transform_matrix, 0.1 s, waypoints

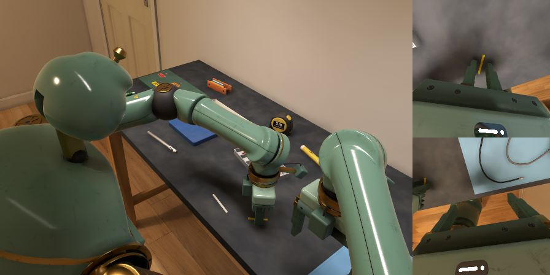R 469 -323 150, 0 0 -100, 0 -100 0, 110. L 524 -117 17, 0 0 -100, -66 -76 0, 22. Camera 87 -502 659, 48 66 -58, 81 -59 0
right matrix: 1.000 0.001 0.001 0.469 0.001 -1.000 0.000 -0.323 0.001 0.000 -1.000 0.150; gripper: 0.110
left matrix: 0.755 -0.656 -0.001 0.524 -0.656 -0.755 0.005 -0.117 -0.004 -0.003 -1.000 0.017; gripper: 0.022

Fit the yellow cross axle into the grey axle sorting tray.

right matrix: 1.000 0.002 0.000 0.469 0.002 -1.000 -0.001 -0.323 0.000 0.001 -1.000 0.150
left matrix: 0.756 -0.655 0.001 0.525 -0.655 -0.756 0.004 -0.116 -0.002 -0.004 -1.000 0.013; gripper: 0.021
